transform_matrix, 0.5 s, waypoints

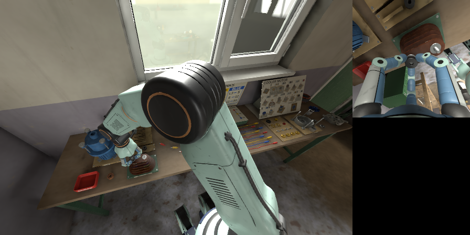R 397 261 847, 1 0 -100, -93 -36 -1, 23, tips 0 -19 146, 17 9 146, -17 10 146. Base. Head -26 46. Camera 51 175 1428, 63 -30 -72, -44 -90 0
matrix: 0.359 -0.933 0.010 0.397 -0.933 -0.359 0.003 0.261 0.001 -0.010 -1.000 0.847; gripper: 0.023; thumb: 0.000 -0.019 0.146; index: 0.017 0.009 0.146; middle: -0.017 0.010 0.146
base: 0.000 0.000 0.000
head: -0.451 0.800

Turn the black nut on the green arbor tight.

matrix: -0.642 -0.766 0.010 0.397 -0.766 0.642 0.004 0.262 -0.009 -0.005 -1.000 0.848; gripper: 0.008; thumb: 0.000 -0.010 0.142; index: 0.003 0.003 0.140; middle: -0.005 0.001 0.140
